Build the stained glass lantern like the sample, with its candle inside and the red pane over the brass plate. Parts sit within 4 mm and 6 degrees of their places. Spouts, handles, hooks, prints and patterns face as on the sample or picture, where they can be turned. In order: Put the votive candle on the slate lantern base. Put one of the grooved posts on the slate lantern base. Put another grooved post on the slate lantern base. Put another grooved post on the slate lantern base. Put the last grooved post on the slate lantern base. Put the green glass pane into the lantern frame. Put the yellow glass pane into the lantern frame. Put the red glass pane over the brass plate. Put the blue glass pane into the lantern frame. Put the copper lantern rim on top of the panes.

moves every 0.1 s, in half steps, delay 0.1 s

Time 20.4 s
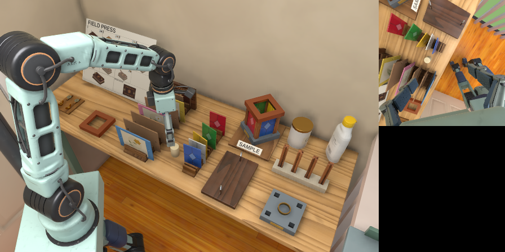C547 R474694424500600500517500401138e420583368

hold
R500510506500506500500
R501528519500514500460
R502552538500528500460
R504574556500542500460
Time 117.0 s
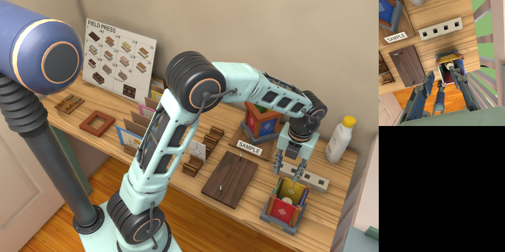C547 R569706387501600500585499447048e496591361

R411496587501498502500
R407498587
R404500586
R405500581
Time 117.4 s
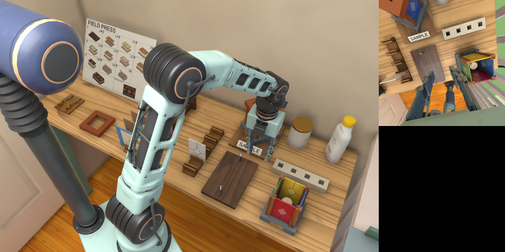C547 R550705407501600500585499448048e487589364

R401502578
R400502574
R397500573e464500522
R395500572
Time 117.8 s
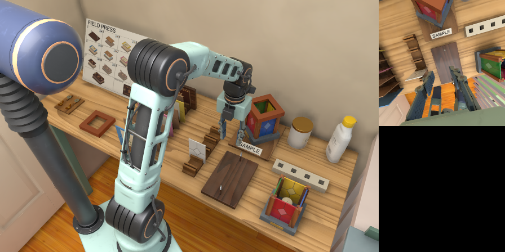C547 R526706427500600499586499448048e480588368

R393500568500498500500
R394500564
R389500561
R386500560
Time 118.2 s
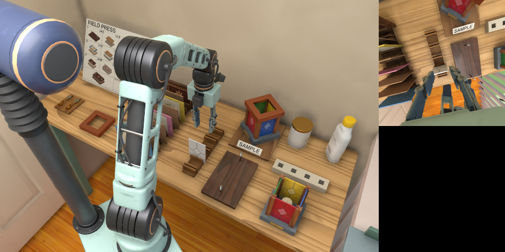C547 R502705442501600499586499449048e473589374

R387500558
R388500553
R383500553503498501500
R382498551
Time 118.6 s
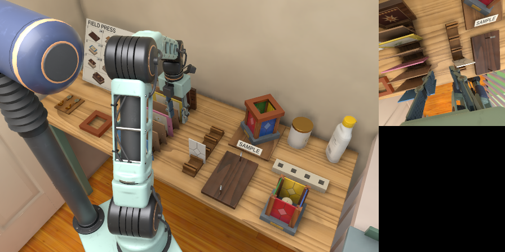C547 R481705453501600499586499449048e466592380

R385498546
R382500545
R380502544
R379502542
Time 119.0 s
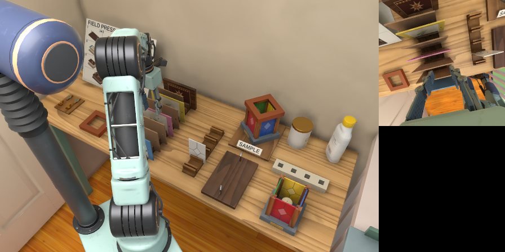C547 R452705465501600500586499449048e457596387

R378504540
R379508537
R379518535501498502500
R381528535
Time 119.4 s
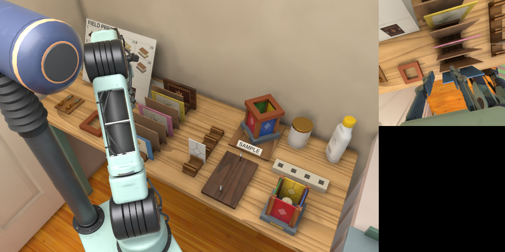C547 R426706473501600499586499449048e446604395

R391542535
R406558534
R429582527
R451600523
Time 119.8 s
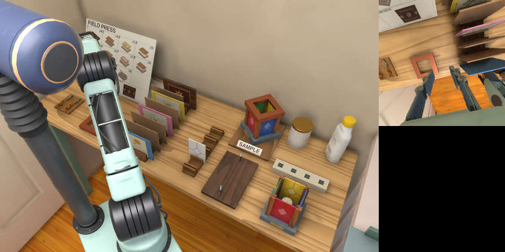C547 R402715481500600499587499450048e434619404

R471606515503498501500
R488600509
R497576503
R501550502
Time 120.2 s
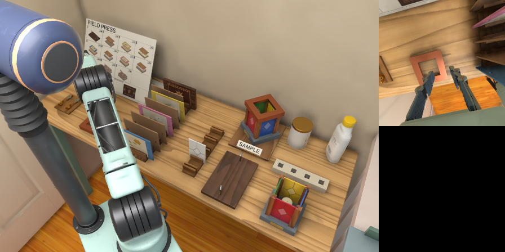C547 R394737484501600499587499451048e428634411

R503522501
hold
hold
R500500500
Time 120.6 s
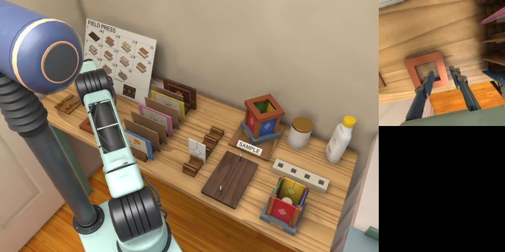C547 R394743484500600500587500451048e428637412

hold
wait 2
R500510500
R501520502500502500500
R501526502
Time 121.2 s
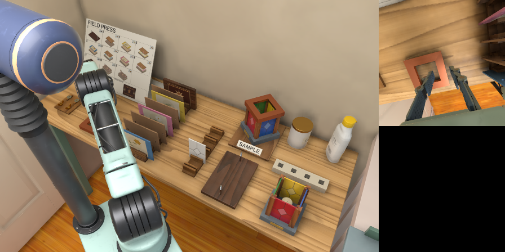C547 R394744484500600500587500451048e428637412

R501526502500502500460
R500522500500500500460
R500512500502500499460
R500504500502500499460
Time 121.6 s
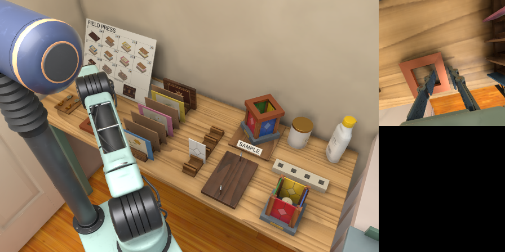C547 R394750485500600500586500450034e427640413

R500500500
hold
hold
hold
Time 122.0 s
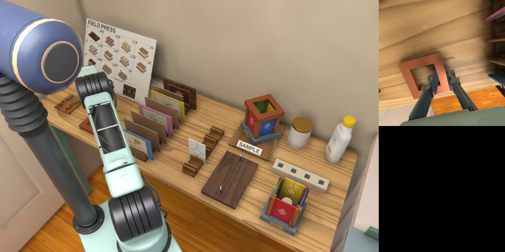C547 R394750485500600500586500450022e427640413

hold
R500478500
R500452500
R500418500
R501396497
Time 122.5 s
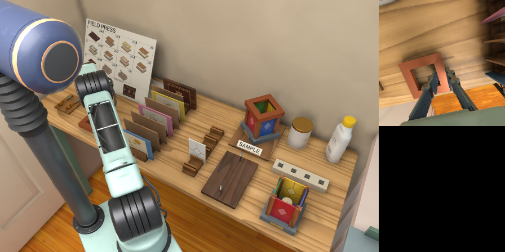C547 R394745485500600500586500450022e427637412

R505378496
R512378491
R527394487
R544416481498502501500e525442469
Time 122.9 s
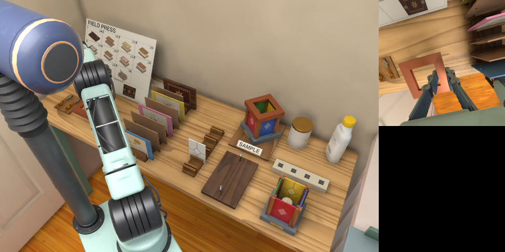C547 R395724484500600501587500450022e430624407

R572440475
R596456470
R613470466
R621480463
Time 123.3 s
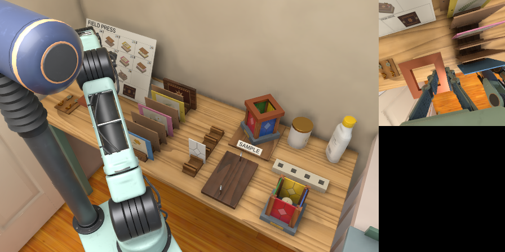C547 R407707479500600500586500449022e438610399

R621490463
R624496461
R624498460
R619498459
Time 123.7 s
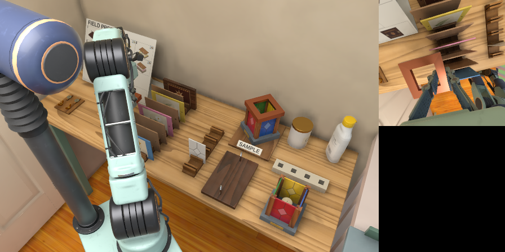C547 R437704470500600501586501449022e451599390

R619498457
R620500455
R618500451
R618498449
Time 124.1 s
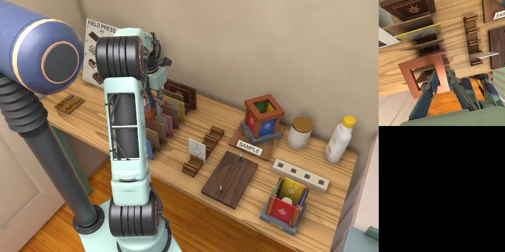C547 R463703461500600501586500449022e461593382

R617498447
R616498445
R615498442500502500500
R611498439
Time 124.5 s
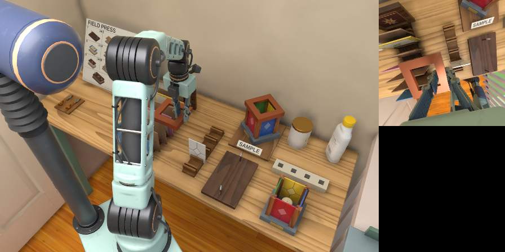C547 R485703451500600501586500449022e469590375

R608500435
R609498433
R608498429
R605498426
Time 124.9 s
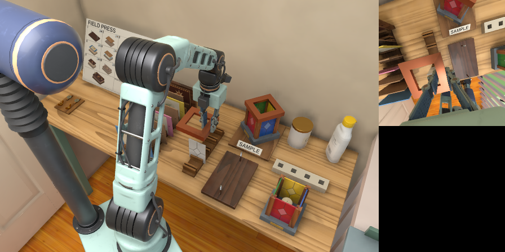C547 R512703435499600501586501448022e476588369

R604498424e523500487
R601498423
R599498422
R599498417497502499500
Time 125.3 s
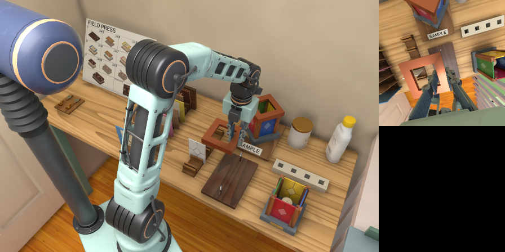C547 R535703419499600501586501449022e482588365

R596498414
R593500413
R593500411
R592502410
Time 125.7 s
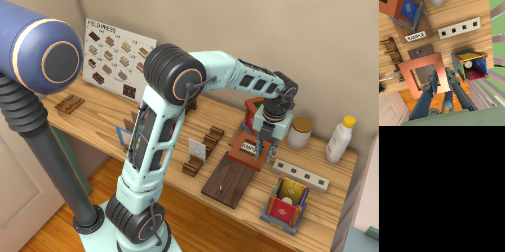C547 R556703400499600500585501448022e490589362

R587504409
R583508409
R573516421
R556524438
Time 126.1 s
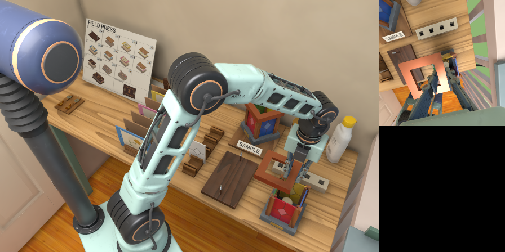C547 R575704380499600500585500448022e500593359

R530526465
R512524487
R502514499
hold
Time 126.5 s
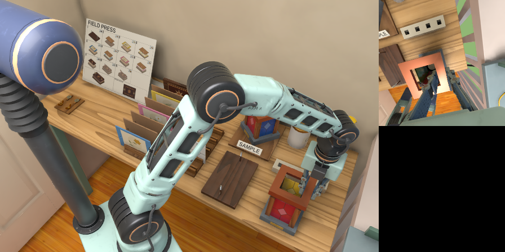C547 R583708371500600500585500448022e507596358

hold
hold
R500500500
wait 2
R501512502
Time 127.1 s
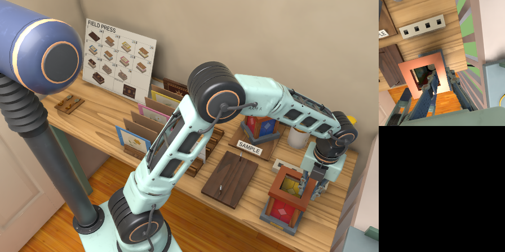C547 R583710371500600500585500448022e507596358

R501522502
R501524502
R500518500
R500516500
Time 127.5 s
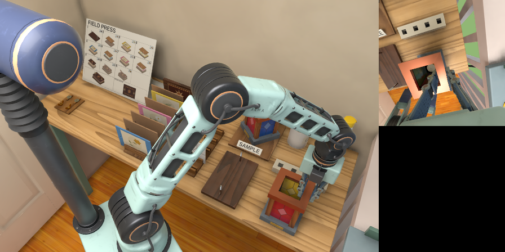C547 R583714372500600500585500448022e509598359

R500514500
R498514501
R500512500
R500510500
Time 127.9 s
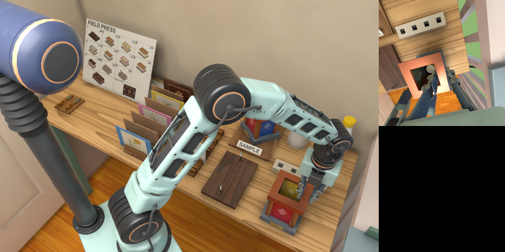C547 R583716372501600500585500448022e510598359

hold
R498510501
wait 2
R498504501
R498502501499498503517
R498500501
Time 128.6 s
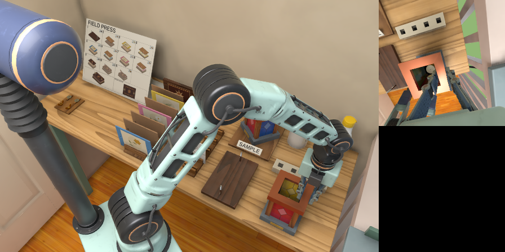C547 R583716372501600501585500448022e510598359

hold
hold
hold
hold
R500484500
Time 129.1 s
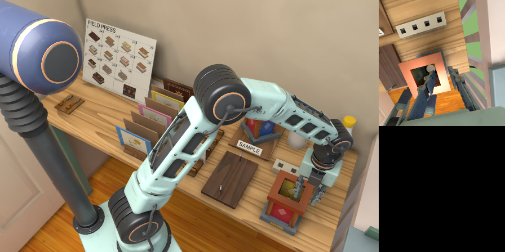C547 R583716372500600500586500448040e510599359

R500466500
R493454498
R485448495
R473438491
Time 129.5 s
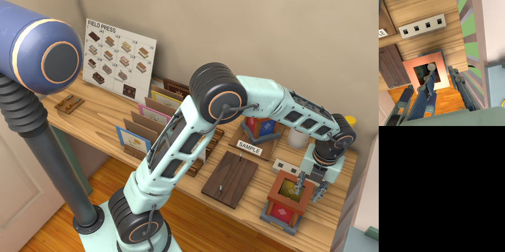C547 R582710372500600500586500448040e508596358

R463434488
R468446489
R478466493
R490484497
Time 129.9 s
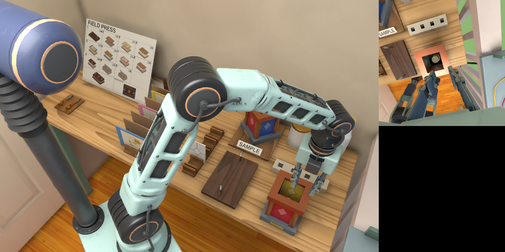C547 R577698370501600500586500448040e498590353

hold
R500500500
hold
hold
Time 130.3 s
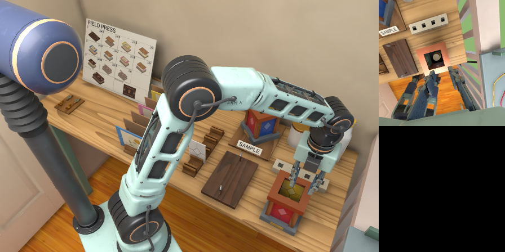C547 R575695369500600500586500448040e496589353

hold
hold
hold
hold
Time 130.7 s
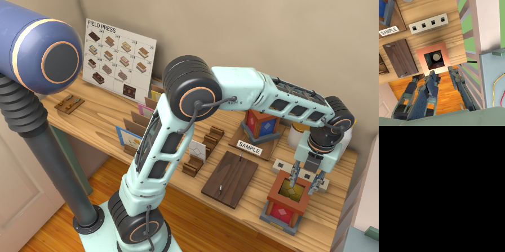C547 R575695369500600500586500448040e496589353

hold
hold
hold
hold
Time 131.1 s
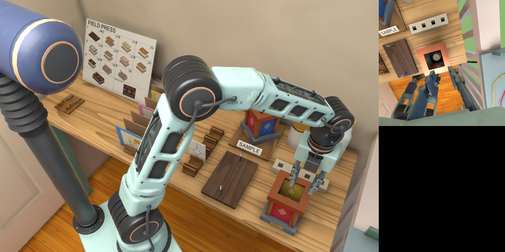C547 R575695369500600500586500448040e496589353

done
